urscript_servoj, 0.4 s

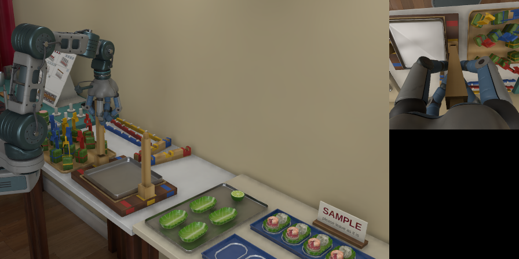R joints 58 -98 8 104 -3 66 -27, 418 98 216, 1 3 -100, 35 93 3, 20, tips 0 -25 157, 26 0 157, 0 14 153, -14 0 153. Torso joints 586. Base. Camera 267 -1558 879, 26 88 -39, 96 -27 3
servoj([1.0085, -1.7095, 0.1433, 1.8157, -0.0468, 1.1527, -0.4655])
rq_move(224)
set_thumb([0.000, -0.025, 0.157])
set_index([0.026, 0.000, 0.157])
set_middle([0.000, 0.014, 0.153])
set_ring([-0.014, 0.000, 0.153])
set_torso([0.586])
set_base([0.000, 0.000, 0.0000])

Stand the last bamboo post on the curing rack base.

servoj([1.0121, -1.7180, 0.1629, 1.8488, -0.0426, 1.1000, -0.4710])
rq_move(247)
set_thumb([0.000, -0.018, 0.154])
set_index([0.013, 0.000, 0.152])
set_middle([0.000, 0.014, 0.152])
set_base([0.000, 0.000, 0.0004])
